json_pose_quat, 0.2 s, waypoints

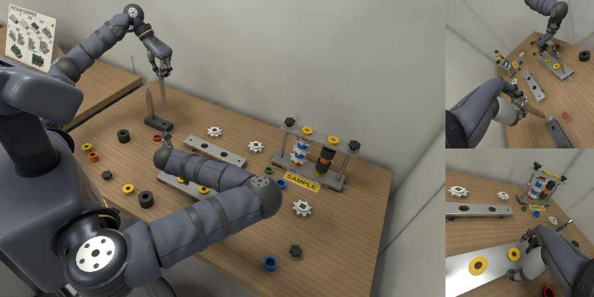R 441 24 87, 8 19 -98, 94 -34 1, 46, tips 15 5 124, 15 88 126, 6 43 73, -10 40 63, -22 38 57. L 526 395 297, 2 -4 -100, -32 95 -5, 11, tips 15 -33 124, 24 -60 126, 6 -59 125, -10 -43 56, -22 -42 51. Camera 79 -514 849, 48 55 -69, 78 -62 4
{"right": {"position": [0.441, 0.024, 0.087], "rotation": [0.055, -0.814, -0.571, -0.088], "gripper": 0.046, "thumb": [0.015, 0.005, 0.124], "index": [0.015, 0.088, 0.126], "middle": [0.006, 0.043, 0.073], "ring": [-0.010, 0.040, 0.063], "little": [-0.022, 0.038, 0.057]}, "left": {"position": [0.526, 0.395, 0.297], "rotation": [0.005, -0.164, 0.986, -0.023], "gripper": 0.011, "thumb": [0.015, -0.033, 0.124], "index": [0.024, -0.060, 0.126], "middle": [0.006, -0.059, 0.125], "ring": [-0.010, -0.043, 0.056], "little": [-0.022, -0.042, 0.051]}}

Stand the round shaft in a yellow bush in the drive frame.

{"right": {"position": [0.412, -0.008, 0.075], "rotation": [0.101, -0.738, -0.657, -0.116], "thumb": [0.015, 0.006, 0.124], "index": [0.015, 0.089, 0.125], "middle": [0.006, 0.043, 0.074], "ring": [-0.010, 0.040, 0.066], "little": [-0.021, 0.038, 0.059]}, "left": {"position": [0.506, 0.311, 0.325], "rotation": [0.003, -0.074, 0.997, -0.023], "gripper": 0.000, "thumb": [0.017, -0.054, 0.117], "index": [0.021, -0.047, 0.121], "middle": [0.005, -0.049, 0.120], "ring": [-0.010, -0.043, 0.055], "little": [-0.021, -0.042, 0.051]}}
